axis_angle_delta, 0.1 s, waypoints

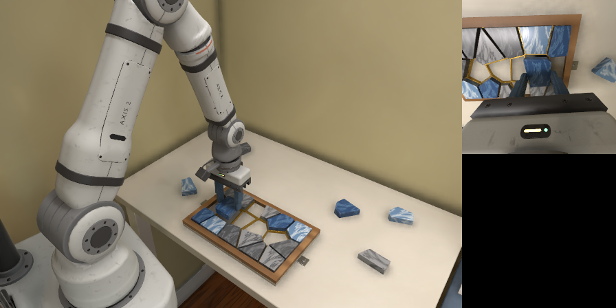R 432 62 55, 0 0 -100, -24 97 0, 48. Camera -22 -525 729, 51 64 -57, 77 -64 -3

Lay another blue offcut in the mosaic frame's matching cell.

position: 0.0 0.0 0.1; rotation: 0.70 0.02 0.72 0.1; gripper: 3.9
